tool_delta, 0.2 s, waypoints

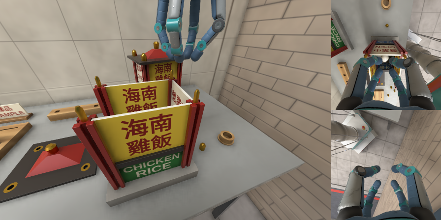R 436 -16 -2, 0 100 0, 98 0 -18, 37, tips 0 -25 123, 25 0 124, 0 25 123, -25 0 123. L 31 26 207, 1 100 -2, 89 -2 -45, 24, tips 0 19 123, 19 0 123, 0 -19 123, -19 0 123. Base. Head 15 35. Camera 308, 0 57 82, 100 0 0

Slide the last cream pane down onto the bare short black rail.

R500500500500500500501t500500500i501500500m500500500r500500500 L500500500500500500501t500500500i500500500m500499500r500500500 B500499512 E500500
